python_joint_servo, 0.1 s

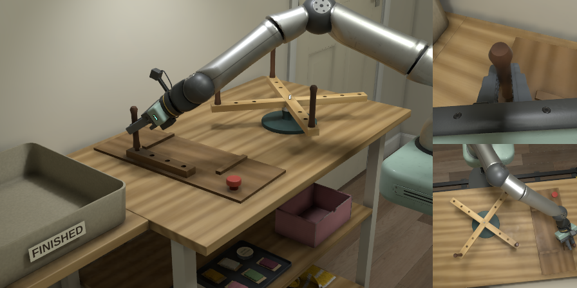R joints -13 63 45 75 61 -34 94, 706 467 94, 75 35 -56, 43 -90 0, 15. Torso joints 496. Base. Camera -408 1398 687, 60 -68 -41, -75 -66 -2
arm.servo_j([-0.226, 1.101, 0.789, 1.316, 1.066, -0.594, 1.636])
arm.gripper.move(0.015)
torso.move(0.496)
base.move(0.000, 0.000, 0.000)

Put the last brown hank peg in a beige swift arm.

arm.servo_j([-0.217, 1.051, 0.797, 1.340, 1.126, -0.618, 1.612])
arm.gripper.move(0.000)
